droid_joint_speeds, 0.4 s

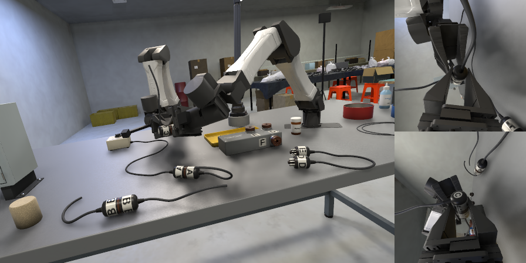R joints 8 20 158 -83 39 -98, 436 -141 99, 51 86 -5, 5 -9 -100, 31. L joints 32 43 83 4 29 37, 409 -111 96, -15 -94 -30, 33 24 -91, 31. Camera 977 197 250, -89 -38 -26, -36 92 -12

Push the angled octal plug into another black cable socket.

[0.00, -0.02, 0.02, 0.00, -0.05, 0.00, 0.39, 0.00, 0.00, -0.02, 0.01, -0.01, -0.01, 0.72]
